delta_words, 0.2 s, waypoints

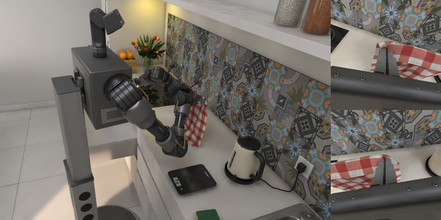R 248 635 1237, 76 50 42, 48 0 -88, 2. L 143 636 1426, 76 51 42, 48 0 -88, 2. Base. Camera 1323, 3 50 87, 100 -6 0

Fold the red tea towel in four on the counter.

R right 24 down 17 away 13 tipnear 1 tipleft 2 close 2 L right 24 down 17 away 14 tipnear 1 ccw 1 tipleft 3 close 2 B500500500
